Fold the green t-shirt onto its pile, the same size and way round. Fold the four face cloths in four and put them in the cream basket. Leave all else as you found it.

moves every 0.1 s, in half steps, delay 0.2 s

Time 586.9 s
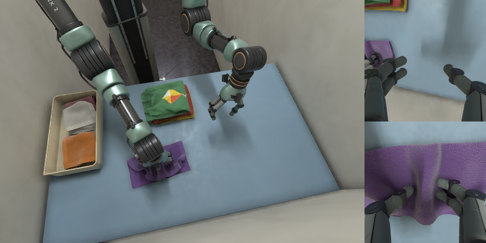C566 R478685283501600500595499531038t500472646i512527646m488526647e434603346 L542651324486595473597519518063t500541645i512461647m488460647e515615408

Rt500506500i500496500m500495500
Rt500506500i500496500m500495500
Rt500506500i500496500m500495500
Rt500506500i500496500m500495500
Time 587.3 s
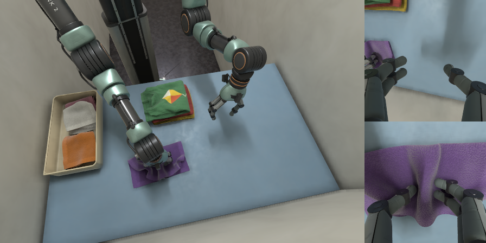C566 R478685283501600500595499531029t500477646i512523646m488521647e434603346 L542651324487595473597519518063t500541645i512461647m488460647e515615408

Rt500506499i500496500m500495500
Rt500506499i500496500m500495500
Rt500506499i500496500m500495500
Ri500496500m500495500
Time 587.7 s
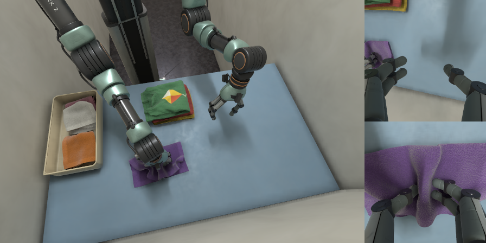C566 R478685283501600500595499531020t500481646i512519646m488517647e434603346 L542651324487595473597519518063t500541645i512461647m488460647e515615408

Rt500505500i500496500m500495500
Rt500500499i500496500m500494500
Ri500495501m500494500
Rt500500499i500495500m500494499
Ri500495500m500498499
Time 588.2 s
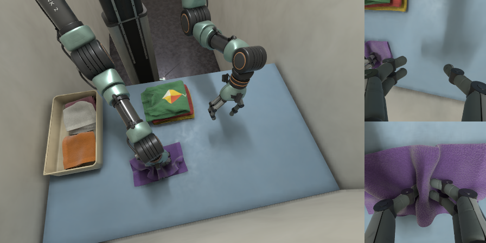C566 R478685283501600500595499531014t500483646i512516647m488513647e434603346 L542651324487595473597519518063t500541645i512461647m488460647e515615408

Rt500500501i500494499
Ri500494500
Rt500501500i500498500
Rt500511496i500491496m500491497
Rt500523489i500482491m500482492
Rt500531483i500475487m500476488
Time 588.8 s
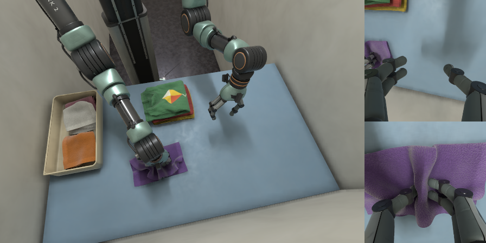C566 R478685283502600500595499531013t500482646i512512648m488511647e434603346 L542651324486595473597519518063t500541645i512461647m488460647e515615408

Rt500527485i500477489
hold
R494504503
hold
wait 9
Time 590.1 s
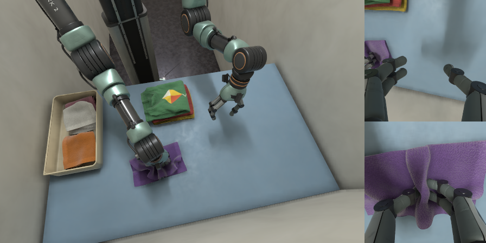C566 R478685283502600500595499531004t500487644i512509646m488508645e434603346 L542651324486595473597519518063t500541645i512461647m488460647e515615408

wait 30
R494496503
R494490503
R496484503
R498478504
R498474504
R498474504
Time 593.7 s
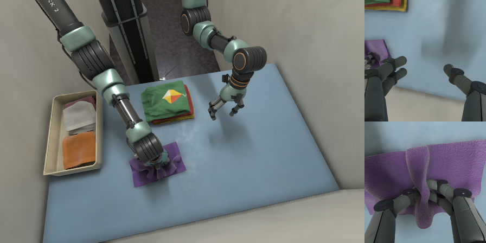C566 R478684283501600500595499531004t500487644i512508646m488508645e434604347 L542651324486595473597519518063t500541645i512461647m488460647e515615408

R499474502
R499474502
R499472502
R499470502
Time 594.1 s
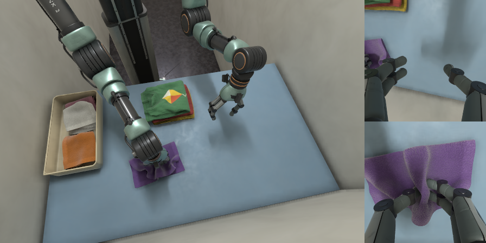C566 R477679284501600500595499531004t500487644i512508646m488508645e433605349 L542651324487595473597519518063t500541645i512461647m488460647e515615408

R499470502
R501470503
R501470503
R498468504
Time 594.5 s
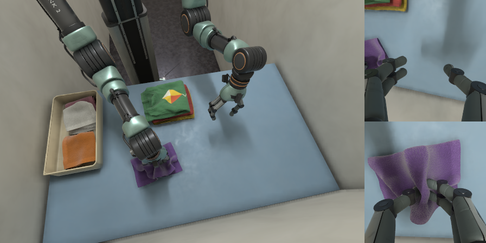C566 R477673283501600500595499531004t500487644i512508646m488508645e433606350 L542651324486595473597519518063t500541645i512461647m488460647e515615408

R497466501
R497466501
R499466502
R499464502
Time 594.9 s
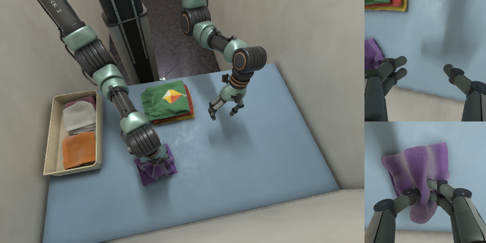C566 R477667284501600500595499531004t500487644i512508646m488508645e434606351 L542651324486595473597519518063t500541645i512461647m488460647e515615408

R497462501
R497460501
R496460503
R496458503
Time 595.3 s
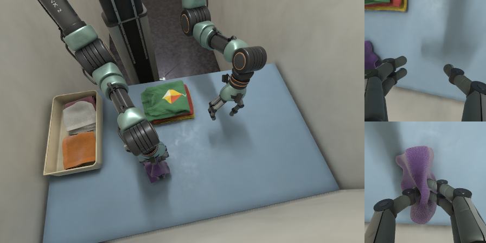C566 R477660283501600500595499531004t500487644i512508646m488508645e434606351 L542651324486595473597519518063t500541645i512461647m488460647e515615408

R497458501
R497458501
R497456501
R496454503
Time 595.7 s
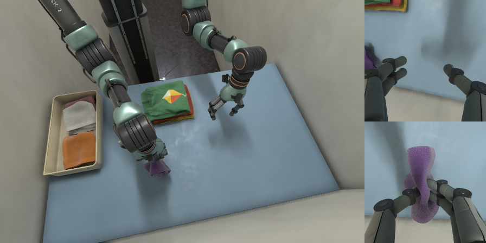C566 R477651283501600500595499531004t500487644i512508646m488508645e435605351 L542651324486595473597519518063t500541645i512461647m488460647e515615408

R497452501
R497456501
R496472503
R498488504
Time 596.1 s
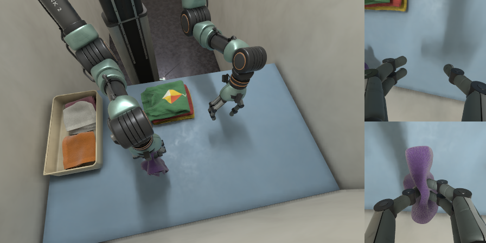C566 R476642283501600500595499531004t500487644i512508646m488508645e436604350 L542651324486595473597519518063t500541645i512461647m488460647e515615408

hold
hold
hold
hold
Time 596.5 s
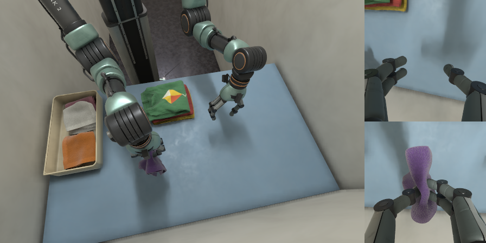C566 R476639283501600500595499531004t500487644i512508646m488508645e436603349 L542651324487595473597519518063t500541645i512461647m488460647e515615408

R500498500
hold
hold
hold
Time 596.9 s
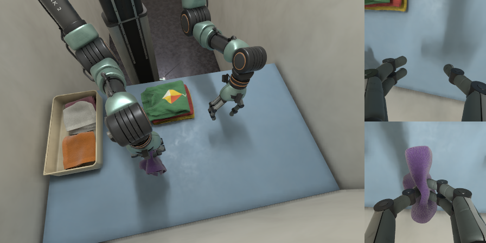C566 R476639283501600500595499531004t500487644i512508646m488508645e436603349 L542651324487595473597519518063t500541645i512461647m488460647e515615408

hold
hold
hold
hold
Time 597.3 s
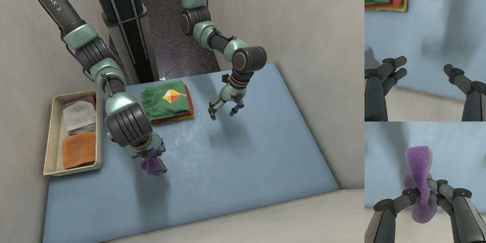C566 R477639283501600500595499531004t500487644i512508646m488508645e436603349 L542651324487595473597519518063t500541645i512461647m488460647e515615408

hold
hold
hold
hold
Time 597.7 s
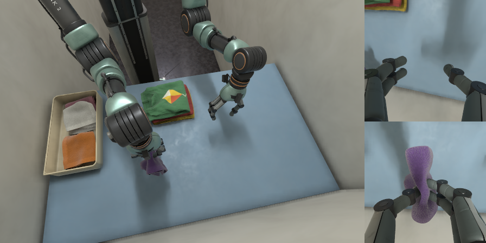C566 R476639283501600500595499531004t500487644i512508646m488508645e436603349 L542651324487595473597519518063t500541645i512461647m488460647e515615408

hold
hold
hold
hold
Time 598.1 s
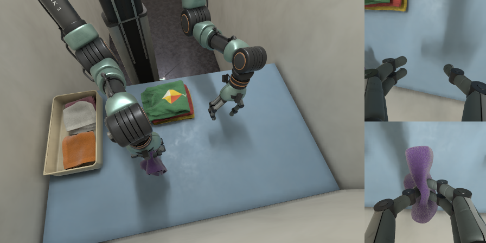C566 R476639283501600500595499531004t500487644i512508646m488508645e436603349 L542651324487595473597519518063t500541645i512461647m488460647e515615408

hold
hold
hold
hold
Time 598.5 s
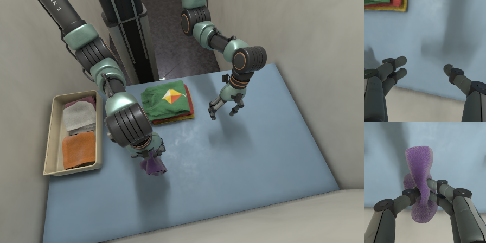C566 R476639283501600500595499531004t500487644i512508646m488508645e436603349 L542651324487595473597519518063t500541645i512461647m488460647e515615408

B500500494
B501499481
B501497464
B502496450
R494500499 B502495439
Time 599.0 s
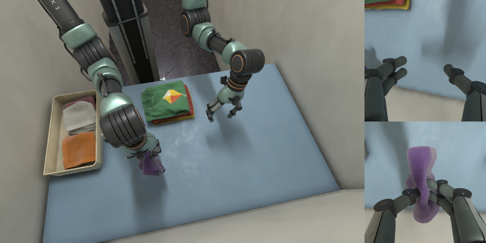C566 R471639282501600500596499528004t500487644i512508646m488508645e435603349 L538651320485595474597519515063t500541645i512461647m488460647e514615407

B503494432
B502494431
B502495433
B502496440
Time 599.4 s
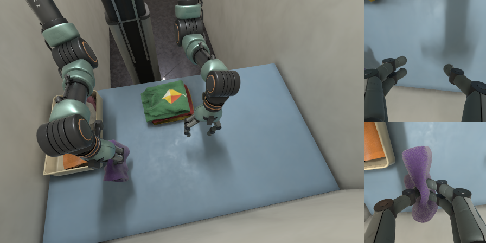C566 R442639277501600500599499510003t500487644i512507646m488508645e419603350 L514651303481595477598519497063t500541645i512461647m488460647e507615393

B502497454
B501498469
B500499487
R503496504501502503500
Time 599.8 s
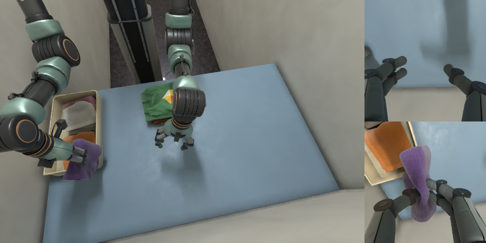C566 R416639278501600500600498494003t500487644i512507645m488507645e404603354 L491651292478596480596518481063t500541645i512461647m488460647e499615381

R503496504
hold
hold
hold
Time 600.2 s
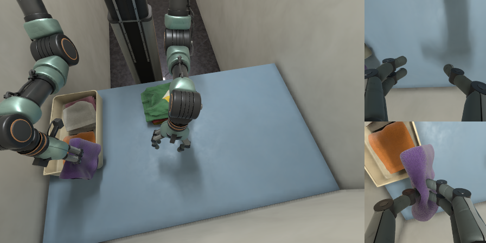C566 R414639279500600500600500492003t500487644i512507645m488507645e402603355 L490651292477595481596519480063t500541645i512461647m488460647e497615380

R499498502
hold
hold
hold
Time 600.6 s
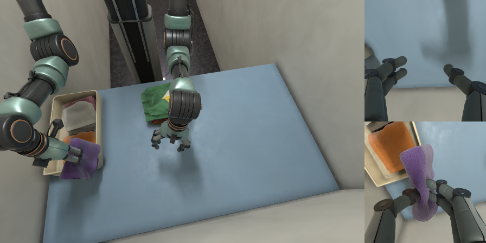C566 R414639279500600500600500492003t500487644i512507645m488507645e403603355 L490651291477595481596519480063t500541645i512461647m488460647e497615380

hold
R495498497498510499500
R489498492497522496500
R487498491497526496500
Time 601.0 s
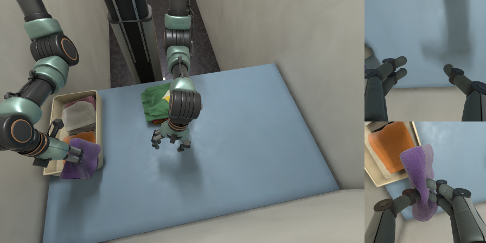C566 R414639279500600500600500491003t500487644i512507645m488507645e403603355 L490651291477595481596519480063t500541645i512461647m488460647e497615380

R484498491497526496500
R487500491497524496500
R487498491496526498500
R487498491496526498500
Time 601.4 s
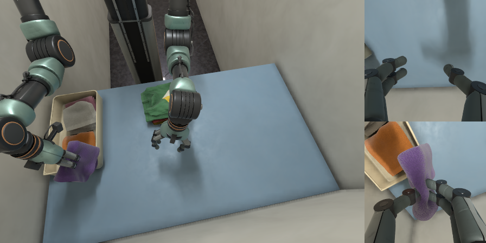C566 R411639276503600498596497474003t500487644i512507645m488507645e400603354 L490651291477595481596519480063t500541645i512461647m488460647e497615380

R487498491497526496500
R487500491497526496500
R487498491497526496500
R489498492497526496500
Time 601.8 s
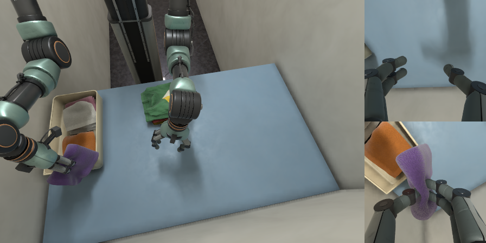C566 R409639274504600495590494456002t500488644i512507645m488507645e397603353 L490651291477595481596519480063t500541645i512461647m488460647e497615380

R489498492495526497500
R489498492495526497500
R487498491497526496500
R488498489497524496500
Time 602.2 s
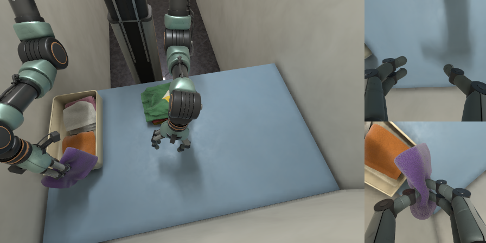C566 R406639271506600492580491440002t500488644i512506645m488507645e395603352 L490651291477595481596519480063t500541645i512461647m488460647e497615380

R488500489497526496500
R489498492497526496500
R487498491497526496500
R487498491496526498500
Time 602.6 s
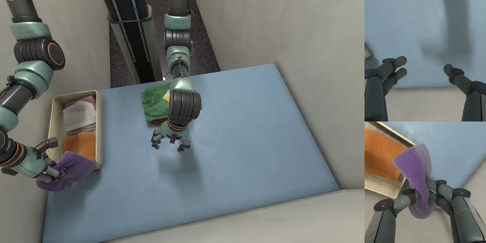C566 R404640268507599489567488427002t500488644i512506645m488507645e392602351 L490651291477595481596519480063t500541645i512461647m488460647e497615380

R489498492496524498500
R489498492497524496500
R488498489497526496500
R488498489497526496500
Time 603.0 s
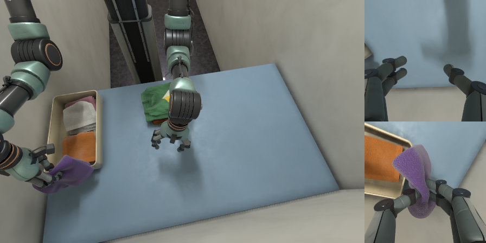C566 R401640266506599486553485416002t500488644i512506645m488507645e390602351 L490651291477595481596519480063t500541645i512461647m488460647e497615380

R489498492496526495500
R489498492495526497500t500525486
R489498492496526498500
R489498492497524496500
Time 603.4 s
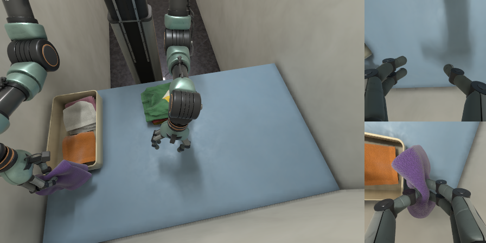C566 R399640263506598483535482408002t500488644i512506645m488507645e389602350 L490651291477595481596519480063t500541645i512461647m488460647e497615380

R489498492497522496500
R493500496498516499500
hold
R501498503
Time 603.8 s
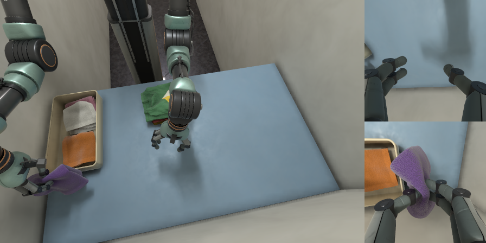C566 R396640261505598480519479404001t500488644i512506645m488507645e387602350 L490651291477595481596519480063t500541645i512461647m488460647e497615380

hold
hold
hold
hold
